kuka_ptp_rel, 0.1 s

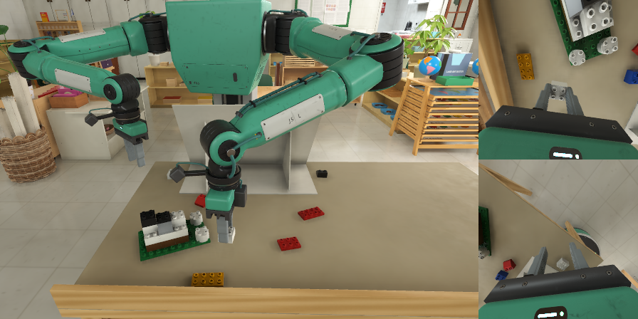R joints 80 43 -97 122 -104 82 110, 452 -150 847, -1 0 -100, -49 -87 0, 46. L joints 84 34 -105 87 85 -71 -31, 637 184 803, 1 0 -100, -100 -7 -1, 30. Torso joints 610. Base. Camera 1081 337 1211, -86 -23 -45, -25 97 -1

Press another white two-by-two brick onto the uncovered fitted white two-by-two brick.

L: PTP_REL {A1 0.43, A2 -1.30, A3 0.64, A4 0.79, A5 -0.14, A6 -1.00, A7 6.42}
L: GRIP(17.4)
